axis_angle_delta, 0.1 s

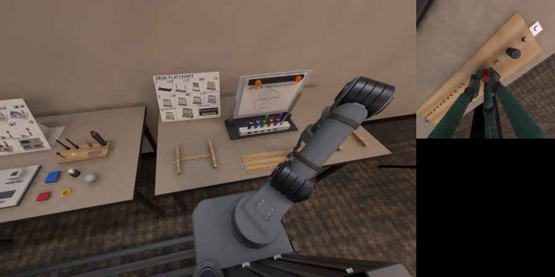R 345 -420 32, 0 1 -100, -1 -100 -1, 18. Base. Camera 13 156 734, 60 -11 -79, -17 -98 0

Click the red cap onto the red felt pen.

position: 0.0 0.0 1.5; rotation: -0.70 -0.30 0.65 0.1; gripper: 0.0
